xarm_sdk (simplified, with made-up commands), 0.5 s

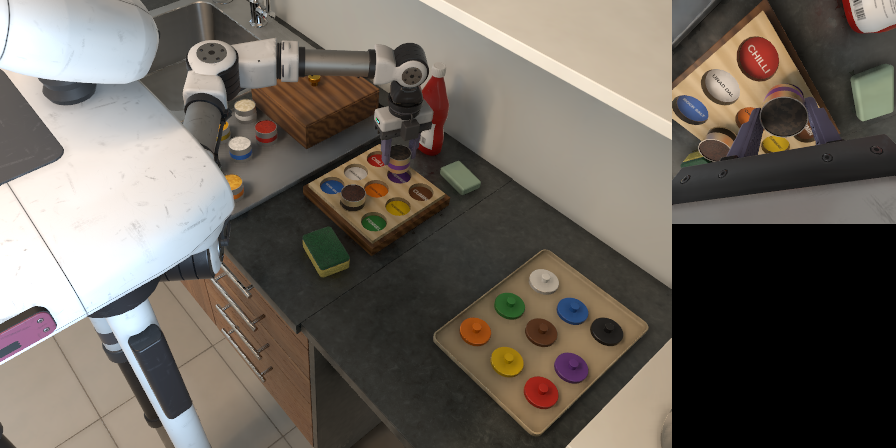R 778 87 86, 0 0 -100, 94 -34 0, 51. Base. Camera 52 -574 951, 43 51 -75, 77 -63 1
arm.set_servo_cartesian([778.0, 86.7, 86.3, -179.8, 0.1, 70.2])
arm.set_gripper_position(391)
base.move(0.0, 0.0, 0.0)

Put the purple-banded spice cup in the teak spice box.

arm.set_servo_cartesian([776.9, 76.0, 82.3, -179.9, 0.2, 70.1])
arm.set_gripper_position(314)
